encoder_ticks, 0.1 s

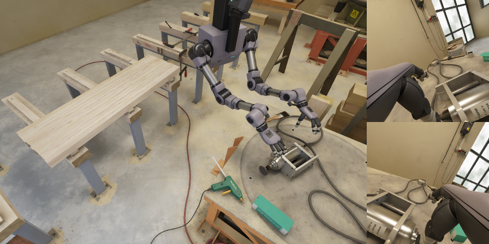R joints 42 -11 72 1 -58 6, 746 -124 195, 30 27 -91, 95 -1 31, 96, tips 15 -12 123, 26 105 124, 5 106 125, -16 106 122, -40 102 103. L joints 38 -12 76 -5 -55 9, 740 144 197, 37 -21 -90, -93 -6 -37, 96, tips 15 12 123, 26 -105 124, 5 -106 125, -16 -106 122, -40 -102 103. Torso joints 141. Base. Camera 1093 -939 1153, -59 34 -73, 50 87 0
2522,1918,2864,2065,1392,2121,96,15,-12,123,26,105,124,5,106,125,-16,106,122,-40,102,103,2483,1913,2910,1997,1427,2145,96,15,12,123,26,-105,124,5,-106,125,-16,-106,122,-40,-102,103,141,0,0,2048

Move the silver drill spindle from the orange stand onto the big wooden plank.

2524,1917,2868,2064,1388,2122,96,15,-12,123,26,105,124,5,106,125,-16,106,122,-40,102,103,2484,1912,2914,1996,1422,2146,96,15,12,123,26,-105,124,5,-106,125,-16,-106,122,-40,-102,103,117,0,0,2048
